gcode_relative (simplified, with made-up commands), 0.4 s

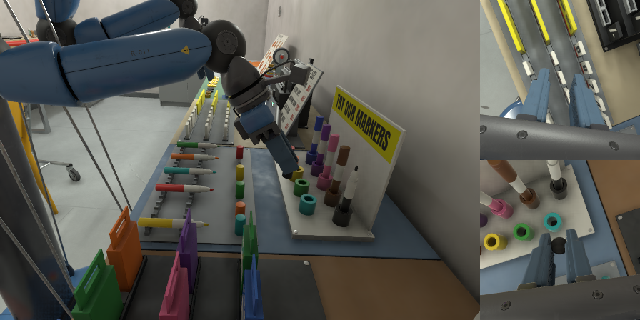R 552 -116 121, 56 -8 -82, -15 -99 0, 18. L 347 380 173, 22 38 -90, 87 -50 0, 27. Base. Camera 453 -544 346, 2 88 -47, 100 0 5

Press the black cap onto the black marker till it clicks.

T1 G91 G1 X73.8 Y-17.6 Z41.0 A0.1 B0.2 C-5.1 S0.0
